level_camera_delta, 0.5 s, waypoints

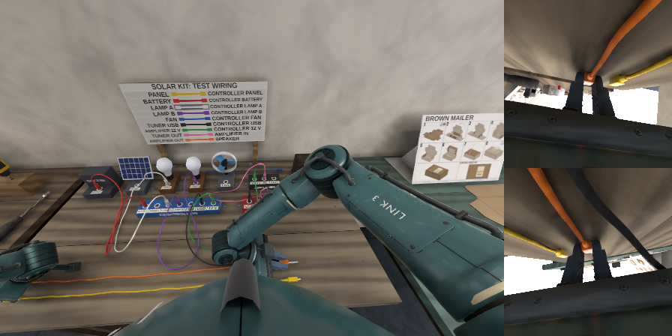R 91 552 191, 76 65 5, -7 0 100, 14. L -659 552 136, -76 64 -7, 9 0 -100, 13. Base. Camera 567, 0 66 75, 100 0 0

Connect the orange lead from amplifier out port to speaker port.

R501490493499501500486 L499490494500500499487 B500500500
